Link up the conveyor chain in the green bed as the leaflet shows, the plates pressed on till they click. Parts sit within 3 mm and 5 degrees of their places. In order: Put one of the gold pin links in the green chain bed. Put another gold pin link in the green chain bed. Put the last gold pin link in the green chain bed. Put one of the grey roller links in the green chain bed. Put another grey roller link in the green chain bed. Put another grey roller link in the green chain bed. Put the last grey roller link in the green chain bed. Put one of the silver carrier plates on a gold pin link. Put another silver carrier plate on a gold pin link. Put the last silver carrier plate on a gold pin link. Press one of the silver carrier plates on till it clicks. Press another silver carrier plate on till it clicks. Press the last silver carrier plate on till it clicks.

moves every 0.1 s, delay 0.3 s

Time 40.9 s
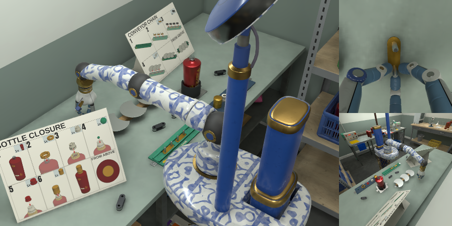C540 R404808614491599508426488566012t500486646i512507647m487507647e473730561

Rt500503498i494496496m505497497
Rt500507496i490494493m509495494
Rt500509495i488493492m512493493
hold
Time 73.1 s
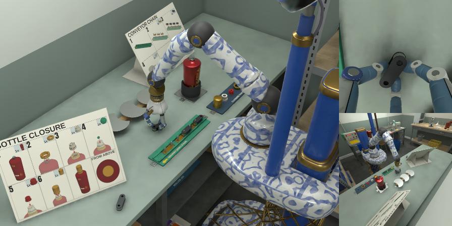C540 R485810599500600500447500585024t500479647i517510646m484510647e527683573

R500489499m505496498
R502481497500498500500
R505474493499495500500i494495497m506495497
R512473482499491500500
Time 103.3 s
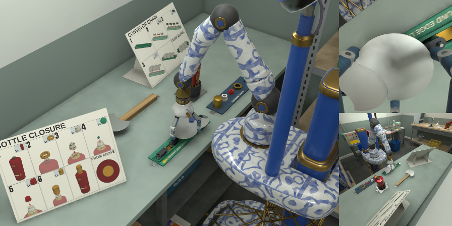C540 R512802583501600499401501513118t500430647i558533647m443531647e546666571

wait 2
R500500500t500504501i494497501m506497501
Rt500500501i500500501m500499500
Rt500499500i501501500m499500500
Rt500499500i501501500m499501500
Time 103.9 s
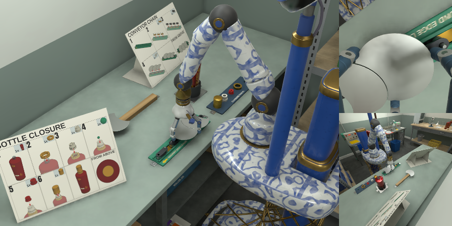C540 R512803583501600499401501513118t500431647i558533647m443532647e545667572

Rt500498500i501501500m499501500
Rt500497500i502501500m498502500
Rt500493499i507504500m491506500
Rt500493499i508505500m490507500
Rm493505500
Rt500498500i505504499
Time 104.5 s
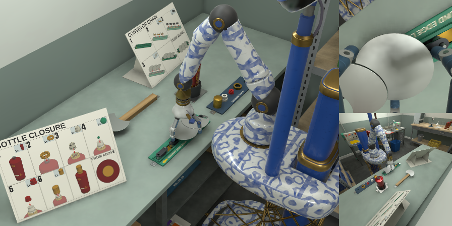C540 R512803583501600499401501513126t500427647i561535647m440533647e545667572

Ri506504498
hold
Ri507505497
R499500499i508505497
R499496499i509506497
R499488499i510506496
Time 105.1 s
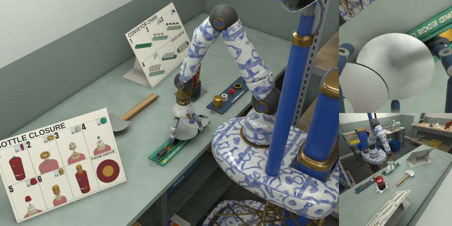C540 R513803584501600499401501513140t500420646i564537648m431539647e545667572

R494480500
R485475502i506504497
R471477505500499500500i498499501
R456483508i496497502
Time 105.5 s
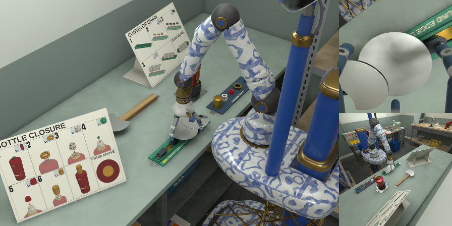C540 R512800583501600499401501513142t500421647i570541646m432539647e547666571

R448489509i496497502
R445493510i497498501
R445495510501499501500
R445497510
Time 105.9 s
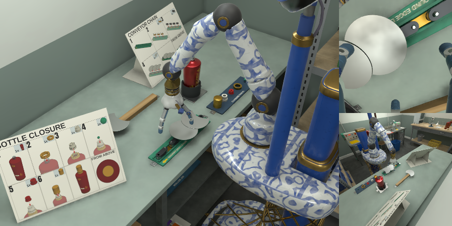C540 R498791586501600499401501512142t500420646i571541646m432539647e547665569

R444498510
R444500510
R445501510
R445503510
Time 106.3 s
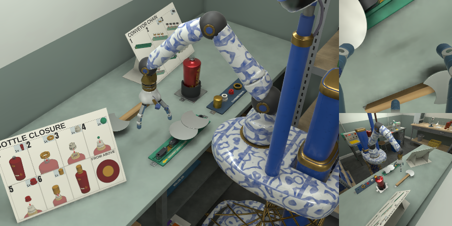C540 R475789590501600500401501511142t500421647i568539647m432539647e536673572

R447506510500499502500
R451509509
R462510507
R473513505
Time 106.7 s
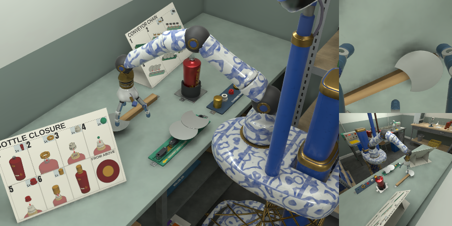C540 R452789594501600499401502511142t500421647i568539647m432539647e523688574

R485511503
R494506502
hold
hold
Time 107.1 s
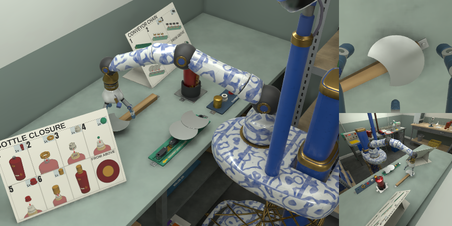C540 R438794596501600499401501510142t500421647i568539647m432539647e513706575

hold
hold
R501506502
R502513504501501500500
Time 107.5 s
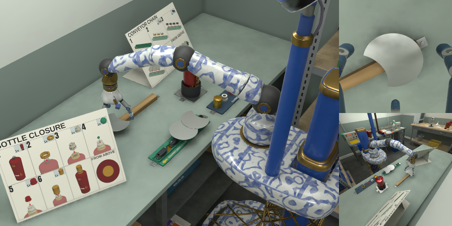C540 R437795597500600499401500510142t500421647i568539647m432539647e512709575

R502520504
R501521501500501500500
R500516500
R500510500
R500504500
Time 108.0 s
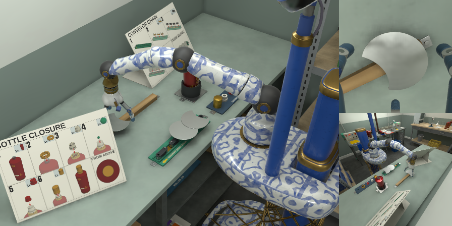C540 R438800598500600500401500511142t500421647i568539647m432539647e512711576

hold
R500500500
hold
Rt500503500i498499500m503499500
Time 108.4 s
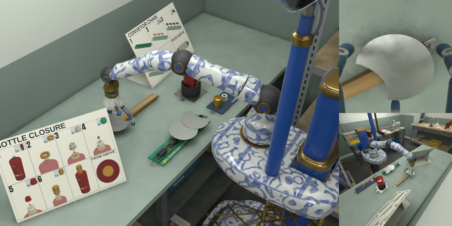C540 R438805598500600500401500512142t500421647i568539647m432539647e511714576

Rt500508500i493496500m507496500
Rt500512500i490494500m510494500
Rt500510500i490494500m510494500
Rt500508500i491495500m510494500
Rt500495500i499500500m501500500
Rt500499501i496497501m504498501
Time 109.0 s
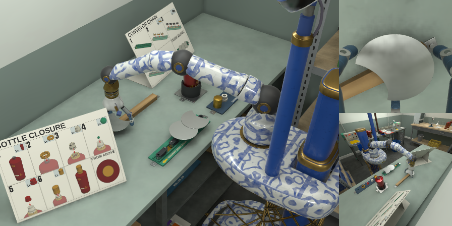C540 R438805598500600500401500512127t500428647i562536647m438536647e511714576

Rt500504502i491495502m508495502
R500499500t500505502m510494502
R501495500t500508501i488493501m512493501
R501489500
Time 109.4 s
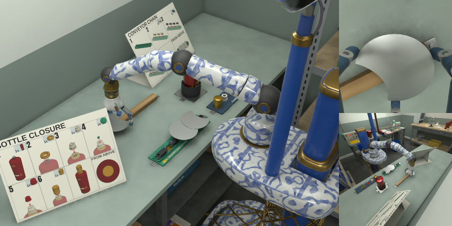C540 R438805598500600500401500512122t500428647i558534647m442534647e511714576

R505481498m511495500
R512476494
R526477486
R539482479
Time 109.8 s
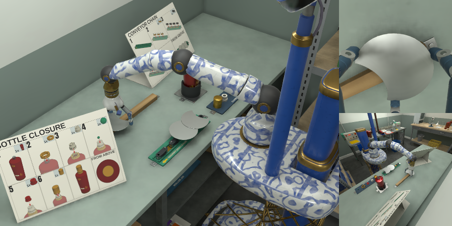C540 R438803598500600500401500512118t500430647i557532647m444532647e511712576

R546487476
R547490476500501499500
R547493475
R547495475
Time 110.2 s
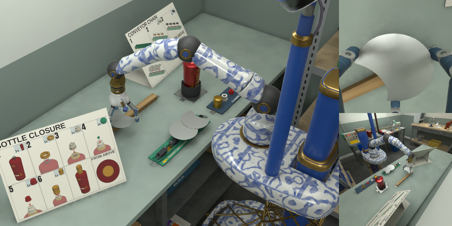C540 R448795593499600500401499512118t500430647i557532647m444532647e518695574

R547497475499500499500
R547499475
R547501475
R546502476
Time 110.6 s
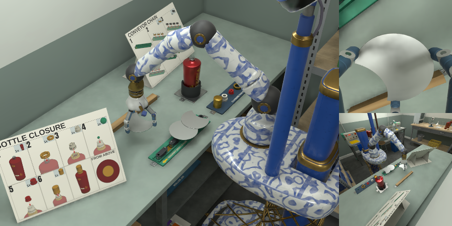C540 R467792582499600501401499513118t500430647i557532647m444532647e529678568

R543505478
R538508481
R527510486
R517511491
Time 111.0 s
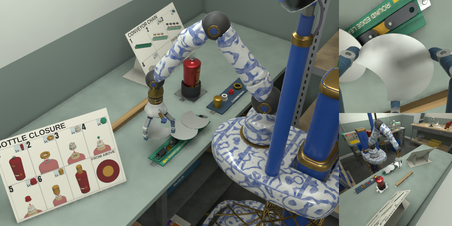C540 R487793572499600501401499513118t500430647i557532647m444532647e539668563

R508507496
hold
R500499500
hold
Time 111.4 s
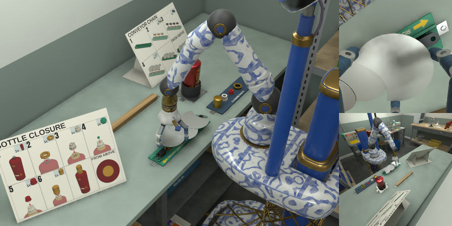C540 R498798566499600500401499513118t500430647i557532647m444532646e542666560

R500500500
R499503500499501499500
R499507500
R499508500
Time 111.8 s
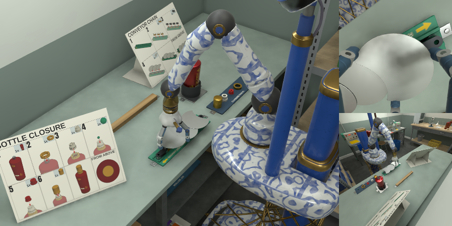C540 R499798566500600500401500513118t500430647i557532647m444532646e541666561

R500506499
R500505499
R500504500
R500503500
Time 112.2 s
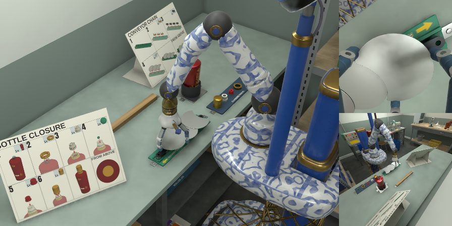C540 R499801566501600499401501514118t500430647i557532647m444532646e539668561

hold
hold
R500501500t500504501i495497501m505497501
Rt500499500i500499500m500500501
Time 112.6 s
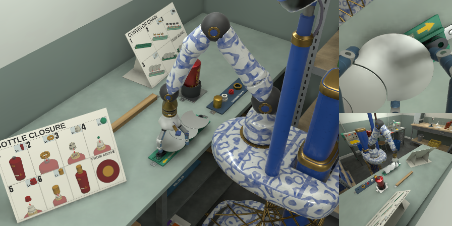C540 R499803565501600499401501514118t500430647i557532647m444532646e537669562

Ri501500500m499501500
Rt500499500i501501500m499501500
Rt500498500i502501500m499501500
Rt500497500i503502500m498501500
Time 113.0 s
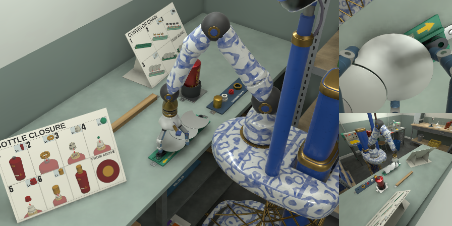C540 R499803565500600499401500514120t500428647i558532647m442532647e537669562

Rt500493500i509505500m491506500
Ri512508500m490506500
Ri512508499m493505500
Ri505504499
Ri499500500
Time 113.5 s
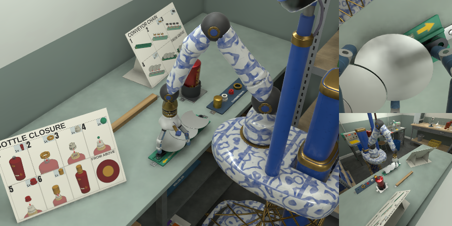C540 R499803565501600499401501514134t500423647i564536647m436536647e537669562

Rt500501500i497498501
R500497500
R500492500i498499500
R500486499
R499481496
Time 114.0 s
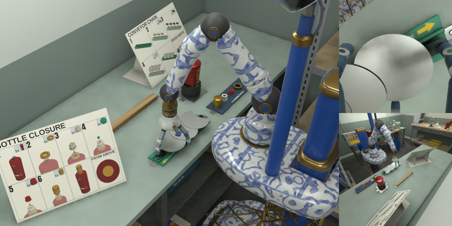C540 R499803565501600499401501514142t500420647i570541646m431540647e537669562

R497483493
R496490490501500501500
R497497492
R499499496
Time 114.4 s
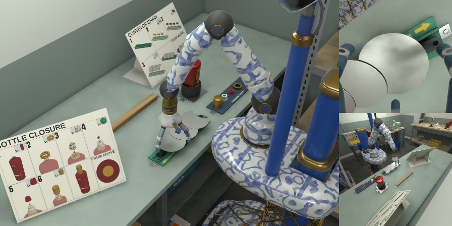C540 R499798565501600499401501514142t500421647i568539647m431540647e541666561

R500499499
hold
hold
Rt500506502i497499502m503498501
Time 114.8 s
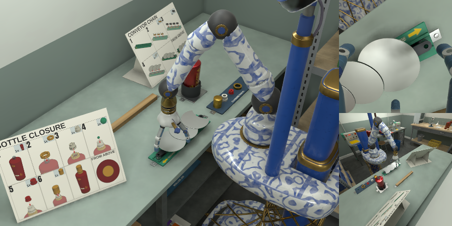C540 R497796562500600500401500514142t500421647i568539646m431540647e542665558

Rt500530509i484492507m513492506
Rt500561508i466483510m531482510
Rt500584494i452476507m542475508
Rt500587472i458479503m546473502
R500500500t500555475i472486499m530482499
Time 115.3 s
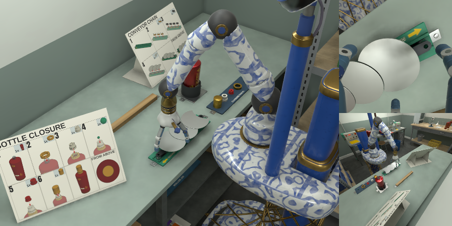C540 R497795562500600500401500514132t500430650i565538649m435538648e542665558

Ri488494499m515491499
Rt500504497i495497499m505497499
Rt500494504i490493491m510495491
Rt500483510i496495476m504498476
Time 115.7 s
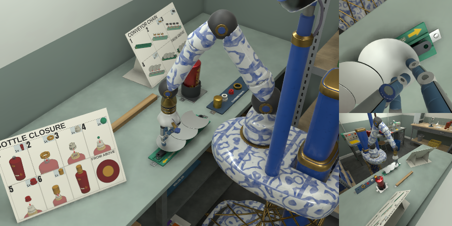C540 R497795562500600500401500514033t500527636i519515656m481511656e542665558

Rt500475512i503498459m497502460
Rt500475511i509502464m492505465
Rt500480509
Rt500487507i501503486m500503486
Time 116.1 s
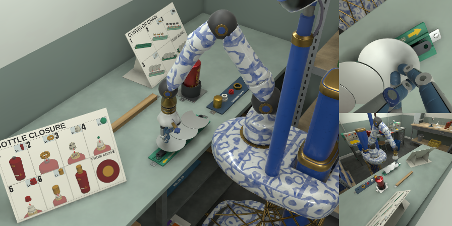C540 R497796562500600500401500514013t500526636i506507647m493504647e542665558

Rt500494502i502502495m498502494
Rt500497501i502501497
R500504500
R500511500
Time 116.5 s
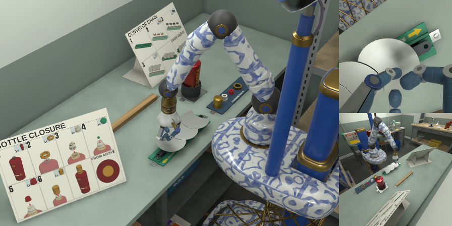C540 R497795562500600500401500514009t500503646i515508611m485508612e542665558

R500515500
R501515500
R501513500
R500515500
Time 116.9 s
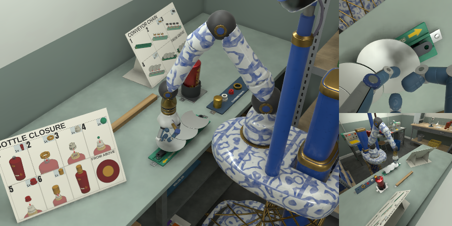C540 R497798562500600500401500514009t500500647i516509608m484509608e541666558

R498515501t500496503
Rt500495504
Rt500493506
Rt500491507
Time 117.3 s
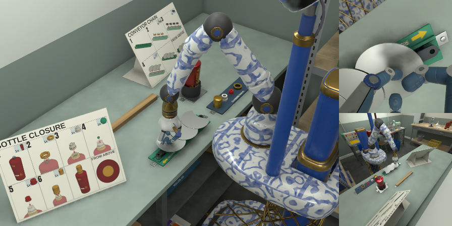C540 R499801561500600500401500514013t500506642i517509608m484509608e538668559

Rt500490508
Rt500489509
R495504501t500488510
R494493502t500487510
R501486509t500486510
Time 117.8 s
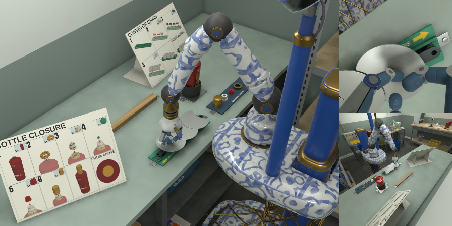C540 R499802561499600500401499514014t500507640i517509608m484509608e538668559

R514484521t500488507
R524488532t500501500
R529497538t500506496
R525505533t500508495
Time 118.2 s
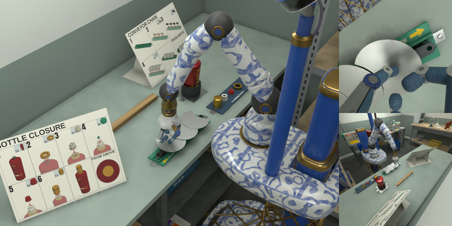C540 R498799563500600500401500514012t500496650i517509608m484509608e541666559

R515510520
R507514509
R503514503
R502513501
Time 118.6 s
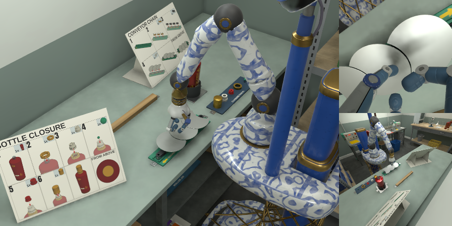C540 R509796577499600500401499514011t500498648i517509608m484509608e548663566

R500515500500500500500
R498515500t500495503
Rt500492506
R495512501t500490508
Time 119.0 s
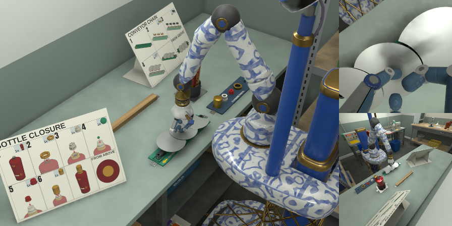C540 R511801579500600500401500514013t500505643i517509608m484509608e546665568

Rt500488510
Rt500487510
R494505501t500485511
R494494502t500486510
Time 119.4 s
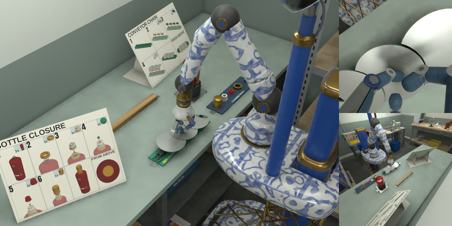C540 R512802579499600500401499513015t500508640i517509608m484509608e545666569

R501486509t500485510
R514484521t500488507
R524487531t500499500
R528497537t500506496
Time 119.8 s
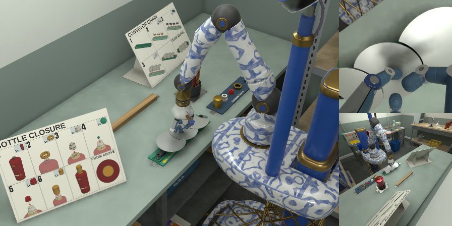C540 R511800579499600500401499513011t500502646i517509608m484509608e547665568

R524506533t500507496
R516511522t500506497
R508513510
R503514503t500502499
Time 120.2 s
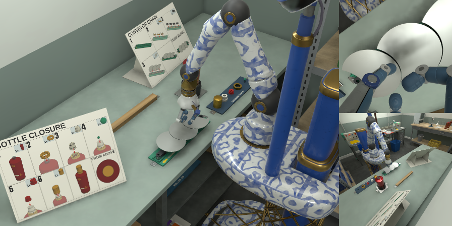C540 R519796591500600500401500513013t500494650i517509608m484509608e555662573

R501514500
R499516500
R498516500t500496503
hold
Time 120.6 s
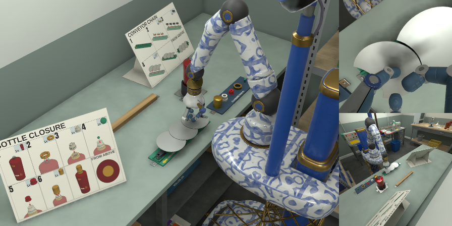C540 R524800597500600500401500514011t500502646i517509608m484509608e554664578

hold
Rt500491507
Rt500490508
Rt500488509
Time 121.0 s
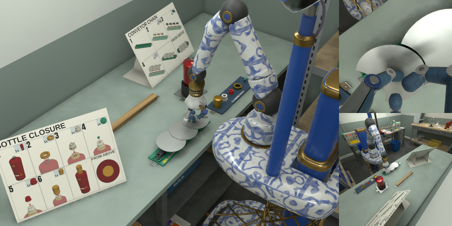C540 R526801596500600500401500514014t500508640i517509608m484509608e553665579

R493508501t500485511
R493500501t500486510
R493490499t500485510
R494479494t500486508
R491470484t500492504
R484468472t500505498
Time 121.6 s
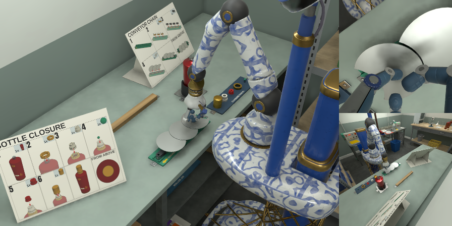C540 R525800597499600500401499513012t500503644i517509608m484509608e554664578

R477472465t500508496
R475474461t500508495
R476476462t500504497
R478478465
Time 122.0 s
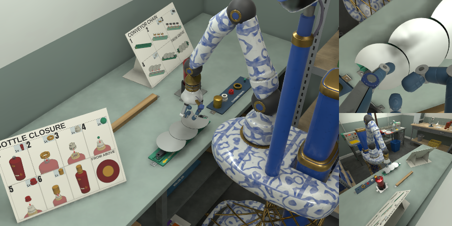C540 R520790590500600501401500514015t500491652i517509608m484509608e560659569

R482481472
R488483481
R493488490
R497494496
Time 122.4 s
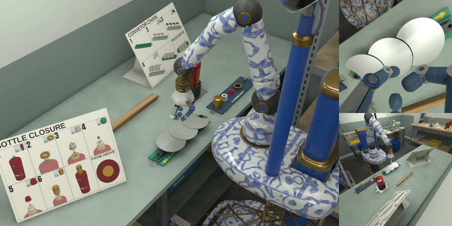C540 R510779575500600501401500514010t500499647i517509608m484509608e563656560

hold
hold
hold
hold
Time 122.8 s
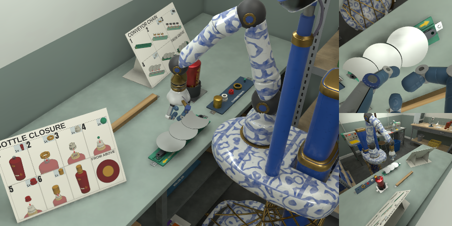C540 R507774569500600500401500514010t500500647i517509608m484509608e564655557

Rt500496502i501501504m499501504
Rt500477507i508505521m491505521
Rt500454508i529517537m471517537
Rt500436502i543525534m457525534
Rt500444495i546526518m454526518
Rt500461491i530517503m470517503
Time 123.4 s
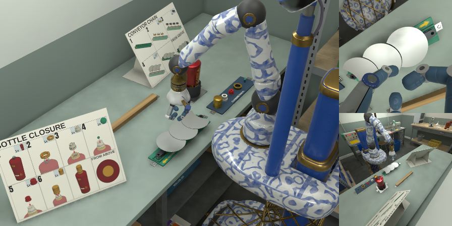C540 R507774569500600500401500514016t500493649i518510614m482510614e564655557

Ri514508498m485508498
hold
hold
hold
